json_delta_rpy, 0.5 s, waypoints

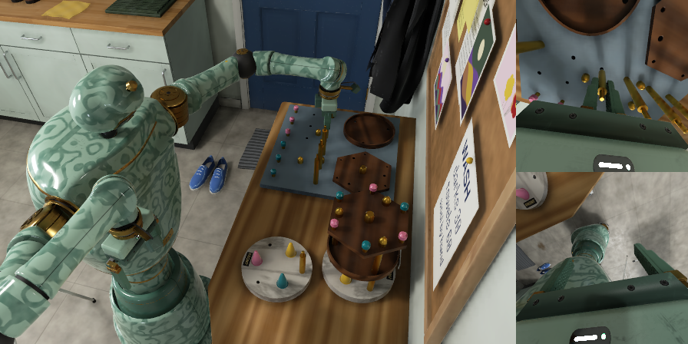R 274 -200 245, 0 0 -100, 0 -100 0, 110. L 460 567 97, 0 1 -100, 31 -95 0, 14. Base. Camera 744 -541 1016, -32 63 -71, 91 41 -5

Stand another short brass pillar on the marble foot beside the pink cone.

{"right": {"position": {"x": -0.1, "y": -0.1, "z": 0.0}}, "left": {"position": {"x": -40.3, "y": -102.6, "z": 38.9}, "rotation": {"roll": 0.2, "pitch": 0.4, "yaw": -5.7}, "grip": 0.00}, "base": {"forward": 0.0, "left": -0.2, "turn_left": 0.0}}
